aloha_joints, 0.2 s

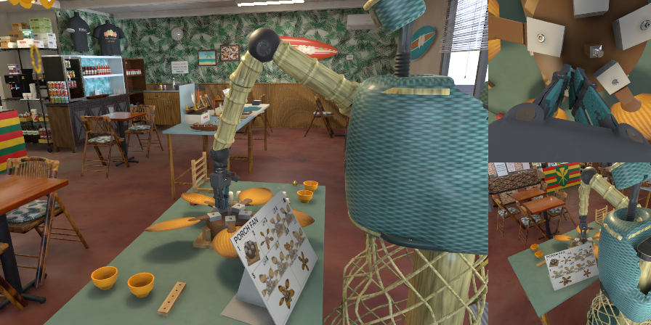R joints 127 -16 -8 108 41 -25 172, 701 -183 894, 0 0 -100, 39 92 0, 9. Torso joints 725. Base. Camera 266 1191 1491, 22 -94 -27, -97 -23 -2
[2.221, -0.274, -0.148, 1.882, 0.716, -0.439, 3.000, 0.08, 0.725, 0.000, 0.000, 0.000]

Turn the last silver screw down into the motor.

[2.220, -0.286, -0.153, 1.883, 0.720, -0.436, 3.010, 0.20, 0.725, 0.000, 0.000, 0.000]
